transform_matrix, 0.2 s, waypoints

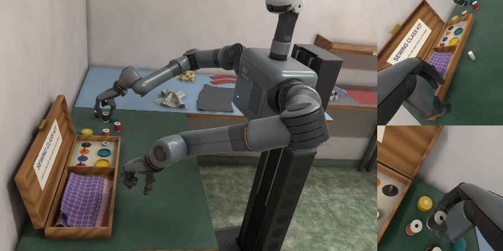R 614 -361 907, 0 -1 -100, 92 -39 0, 21, tips 17 26 123, 25 64 125, 6 63 124, -14 43 57. L 553 184 937, 1 1 -100, -65 76 0, 40, tips 17 -19 124, 26 -75 125, 6 -75 125, -13 -40 67. Camera 715 984 1625, -31 -82 -48, -95 29 12
right matrix: 0.389 0.921 0.001 0.614 0.921 -0.389 -0.007 -0.361 -0.006 0.004 -1.000 0.907; gripper: 0.021; thumb: 0.017 0.026 0.123; index: 0.025 0.064 0.125; middle: 0.006 0.063 0.124; ring: -0.014 0.043 0.057
left matrix: -0.761 -0.648 0.007 0.553 -0.648 0.761 0.007 0.184 -0.010 0.000 -1.000 0.937; gripper: 0.040; thumb: 0.017 -0.019 0.124; index: 0.026 -0.075 0.125; middle: 0.006 -0.075 0.125; ring: -0.013 -0.040 0.067

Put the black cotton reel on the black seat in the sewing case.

right matrix: 0.340 0.940 0.001 0.634 0.940 -0.340 -0.006 -0.335 -0.006 0.003 -1.000 0.908; gripper: 0.006; thumb: 0.018 0.039 0.120; index: 0.024 0.058 0.123; middle: 0.006 0.058 0.123; ring: -0.013 0.043 0.057
left matrix: -0.762 -0.648 0.007 0.553 -0.648 0.762 0.006 0.184 -0.010 0.000 -1.000 0.937; thumb: 0.017 -0.018 0.124; ring: -0.013 -0.041 0.067
